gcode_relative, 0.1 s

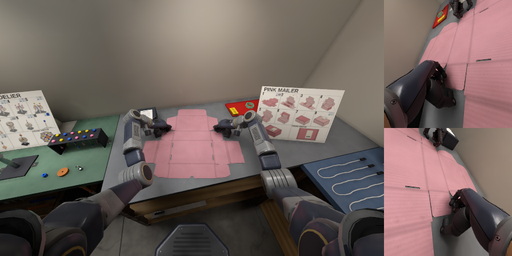R 638 -184 797, 5 7 -100, 58 81 8, 22, tips 16 21 106, 17 72 108, 6 44 74, -10 40 66, -21 39 60. L 640 178 797, 5 -6 -100, -57 82 -8, 22, tips 17 -21 106, 17 -73 107, 6 -44 74, -10 -40 66, -21 -39 59. Base. Head 0 47. Camera 113 0 1424, 68 0 -73, 0 -100 0

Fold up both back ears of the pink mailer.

T1 G91 G1 X0.0 Y1.6 Z0.5 A0.0 B0.0 C0.0 S22.2
T2 G91 G1 X0.1 Y-1.4 Z0.2 A0.0 B0.0 C0.0 S21.8
